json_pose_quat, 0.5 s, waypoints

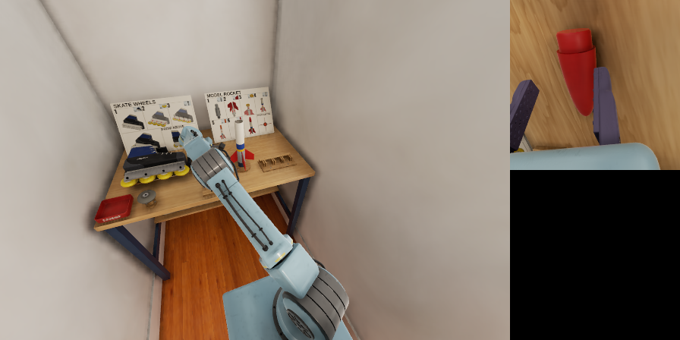R 760 125 59, 22 -48 -85, -94 13 -31, 55. Camera 19 158 617, 70 -24 -67, -32 -95 0
{"arm": {"position": [0.760, 0.125, 0.059], "rotation": [0.068, 0.606, -0.748, 0.263], "gripper": 0.055}}

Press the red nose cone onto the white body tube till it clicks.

{"arm": {"position": [0.759, 0.124, 0.049], "rotation": [0.074, 0.568, -0.784, 0.238]}}
